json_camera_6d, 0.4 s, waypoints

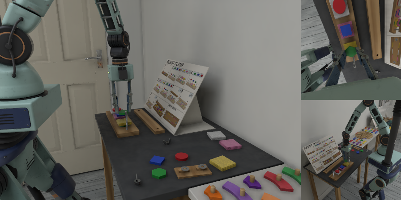R -117 32 983, 3 97 26, 94 -12 32, 39. Base. Camera 386, -3 -96 -26
{"arm": {"position": [-0.117, 0.032, 0.983], "rotation": [-0.341, -0.233, 0.911, 0.940, -0.116, 0.322], "gripper": 0.039}, "base": [0.000, 0.000, 0.000]}

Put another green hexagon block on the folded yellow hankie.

{"arm": {"position": [-0.116, 0.044, 0.986], "rotation": [-0.333, -0.240, 0.912, 0.942, -0.118, 0.313], "gripper": 0.033}, "base": [0.000, 0.000, 0.000]}
